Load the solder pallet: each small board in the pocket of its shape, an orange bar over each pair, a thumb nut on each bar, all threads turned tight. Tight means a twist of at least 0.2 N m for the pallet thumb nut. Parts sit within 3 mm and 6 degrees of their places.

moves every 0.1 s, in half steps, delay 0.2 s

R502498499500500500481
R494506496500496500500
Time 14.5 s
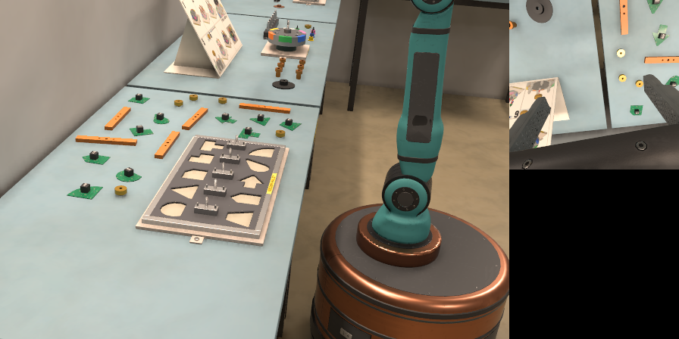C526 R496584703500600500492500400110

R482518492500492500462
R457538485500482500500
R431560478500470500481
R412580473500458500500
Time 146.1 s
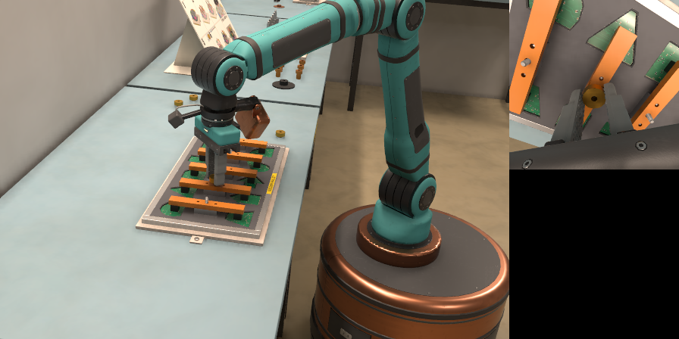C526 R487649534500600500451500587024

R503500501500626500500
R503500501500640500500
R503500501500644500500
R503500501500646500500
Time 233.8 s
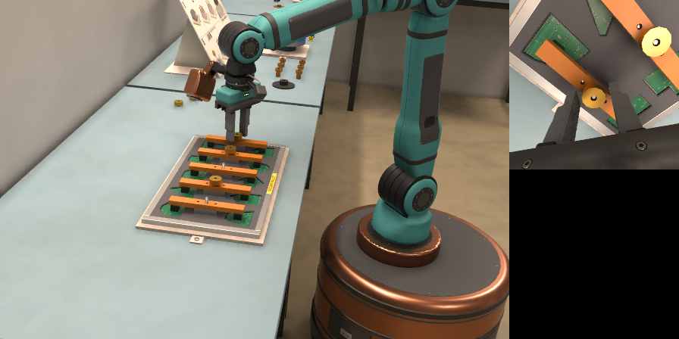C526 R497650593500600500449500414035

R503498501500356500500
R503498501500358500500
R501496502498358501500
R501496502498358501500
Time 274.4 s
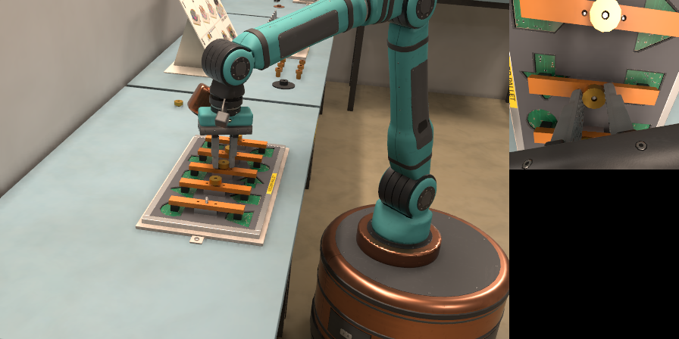C526 R490650554500600500400500503024

hold
hold
hold
R501496504500500500500
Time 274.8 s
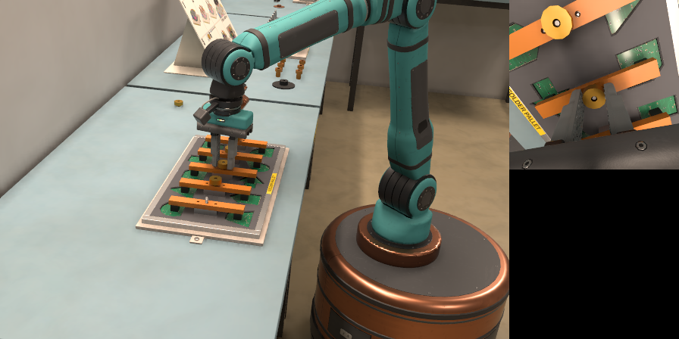C526 R490650554500600500406500535024

R501496504500516500500
R501496504500542500500
R501496504500552500500
R501496504500540500500
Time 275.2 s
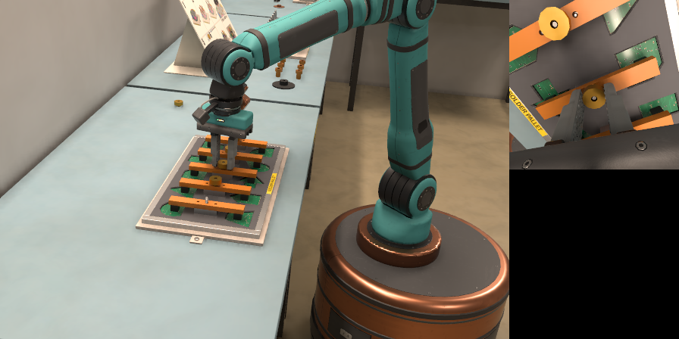C526 R490650554500600500409500543024

hold
hold
hold
hold
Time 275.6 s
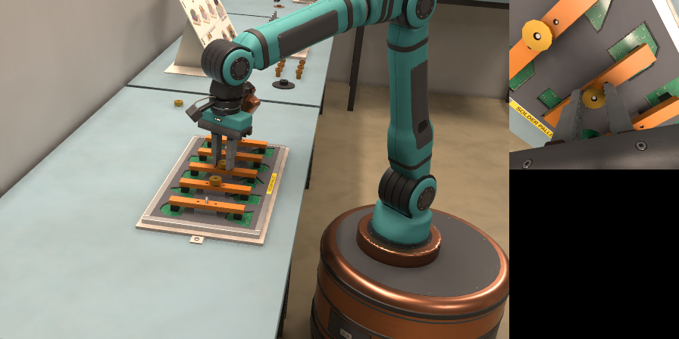C526 R490650554500600500418500557024

R501496502500500500512
hold
hold
R503498501
R503498501500478500500
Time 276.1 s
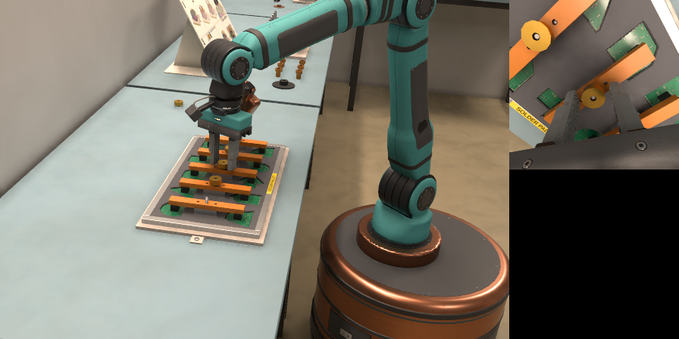C526 R490650554500600500418500558036

R503498501500438500500
R503496501500402500500
R503496501500380500500
R503496503500372500500
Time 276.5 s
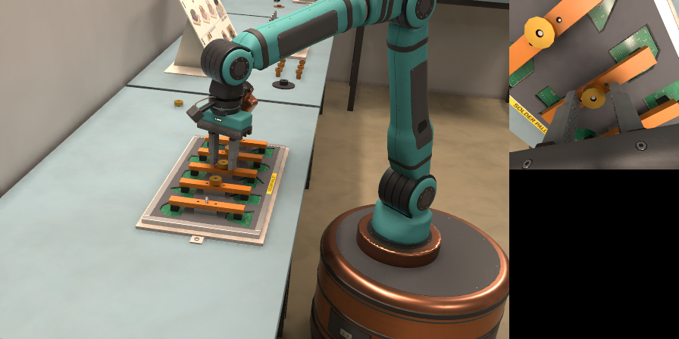C526 R490650554500600500409500541036

R503496503500370500500
R501496502498370501500
R501496502498370501500
R501496502498370501500
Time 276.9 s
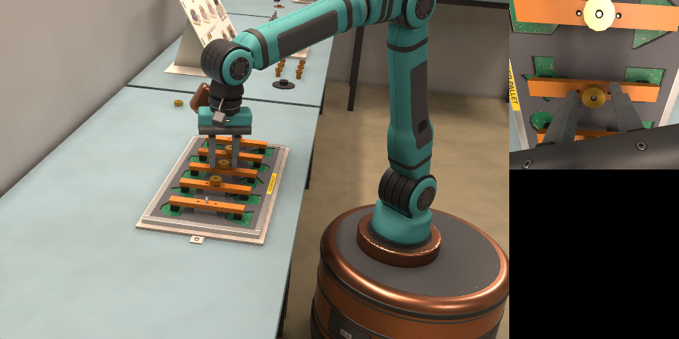C526 R490650554500600500408501462036

R503496501500370500500
R503496501500370500500
R503498501500370500500
R503498503498370501500
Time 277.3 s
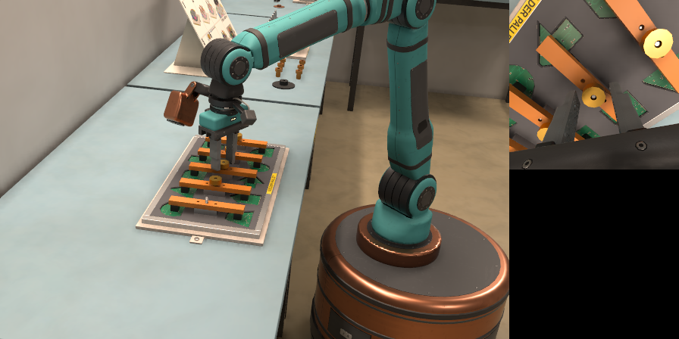C526 R490650554500600501459501409036

R503498503498370501500
R501496504498392501500
R501496502500432500500
hold
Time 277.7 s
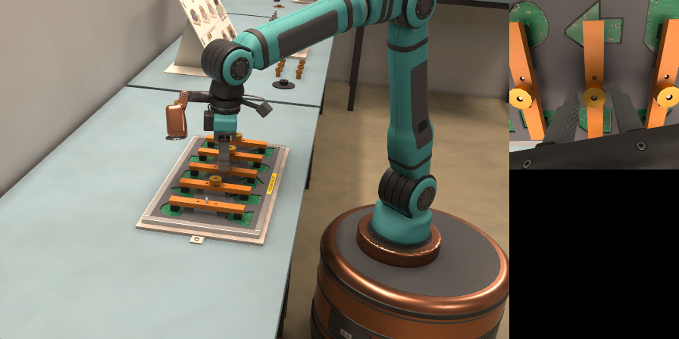C526 R490650554500600500522500403036

hold
hold
hold
R503496501500500500464
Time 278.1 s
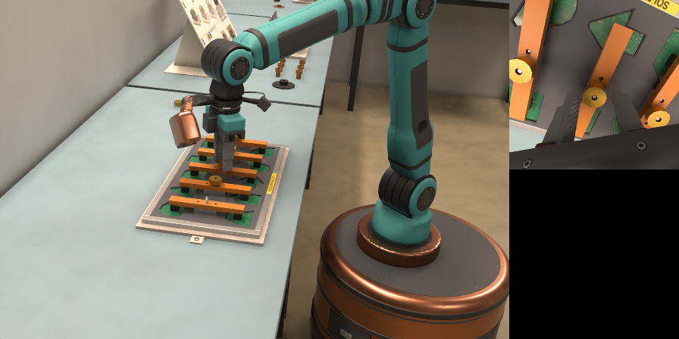C526 R490650554500600500542500409036

R503496501500508500500
R503498501498546501500
R501498504498590501500
R501498504500626500500
R501498504500634500500
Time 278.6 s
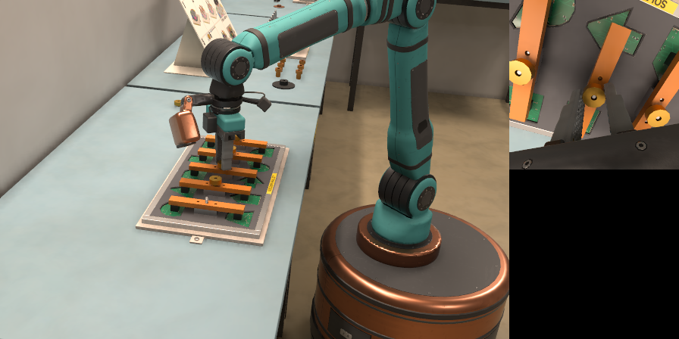C526 R490650554500600500531500405025

R501498502500600500500
hold
hold
hold
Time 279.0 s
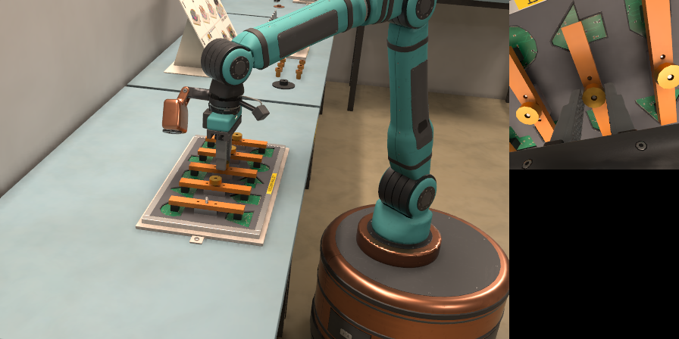C526 R490650554500600499466500406025

R503496503500504500500
hold
hold
hold
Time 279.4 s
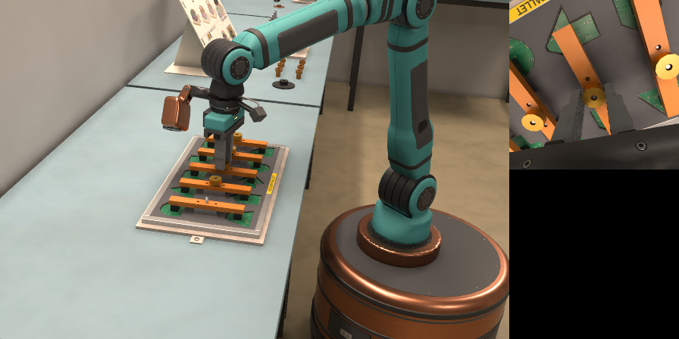C526 R490650554500600500462500407025

R501496504500500500515
hold
hold
hold
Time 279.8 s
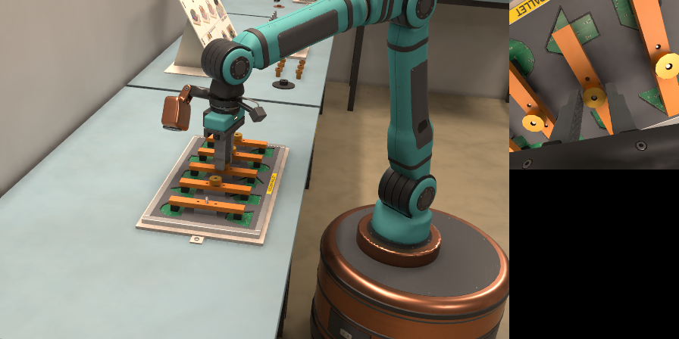C526 R490649554500600500462500408040

R503488501
R503472501
R497454519
R487444548
R478452584
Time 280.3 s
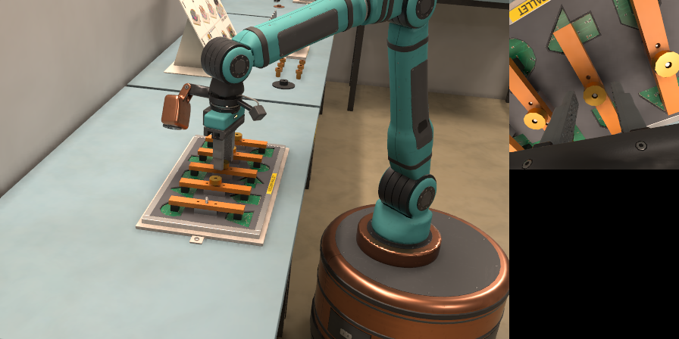C526 R490646555500600500462500408040

R471470611
R465490628
R464504635501498502500
R463510638
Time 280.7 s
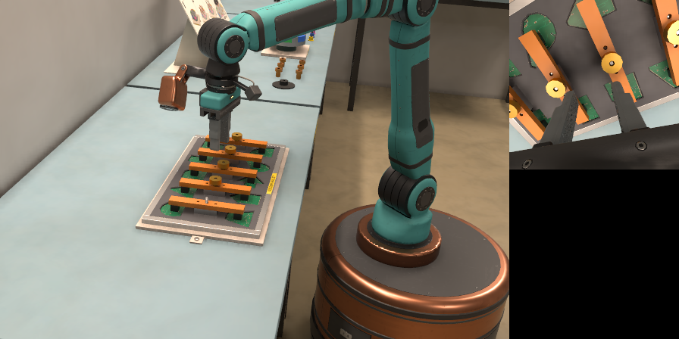C526 R486641568500600499462499408040

R465510637503496501500
R465508637
R462510636
R462510636500498500500
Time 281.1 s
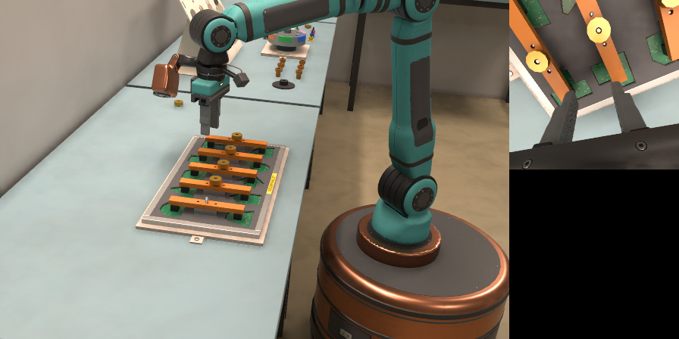C526 R479643593500600500463500407040

R463510638
R463510638500496500500
R462510636
R462510636
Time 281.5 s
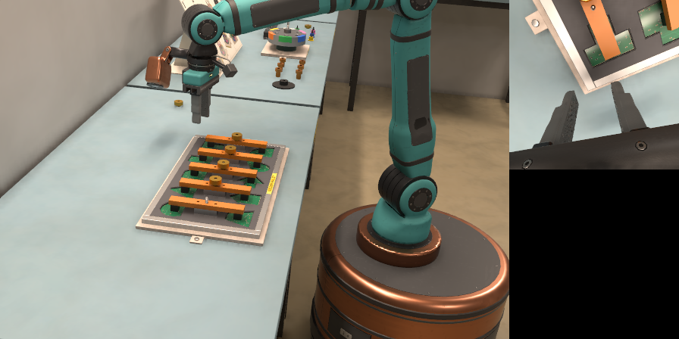C526 R472645615501600499464499407040

R462510636503498501500
R465510637
R465510637503496501500
R464510635
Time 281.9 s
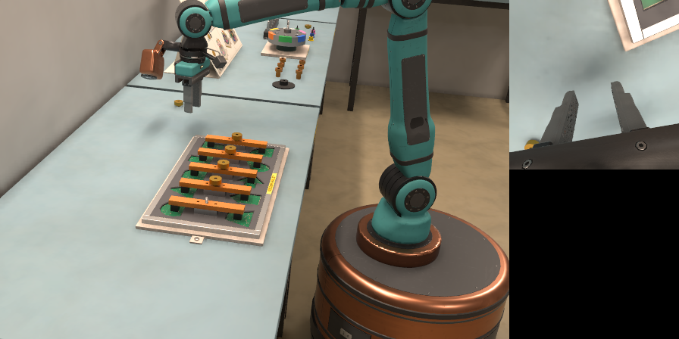C526 R465647637500600500466500406040

R462510636
R464512631500498500500
R467516621
R473520599501498502500
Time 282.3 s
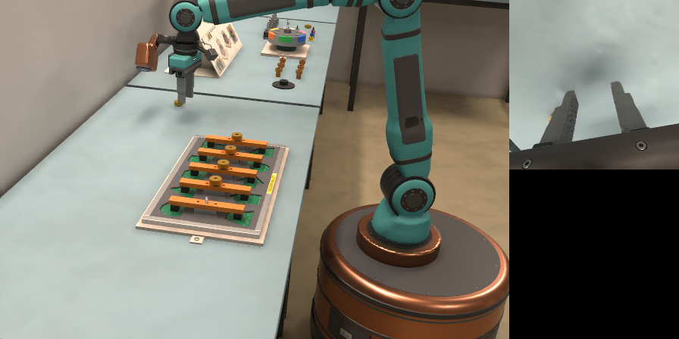C526 R458649660500600500467500406040

R483524569
R490522541
hold
R500504506
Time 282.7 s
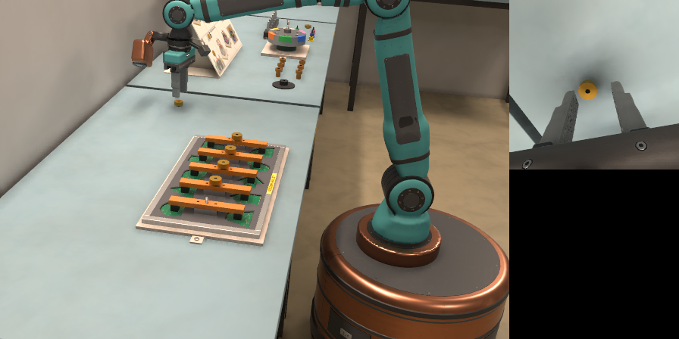C526 R454652673500600499468499405040

hold
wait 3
R501498497
hold
hold
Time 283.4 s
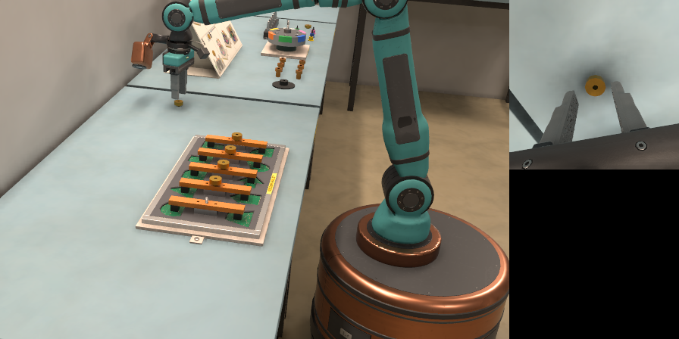C526 R454654674500600500468500405040

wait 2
R502506499500498500500
R501516497500496500500
R501524497
R500524500
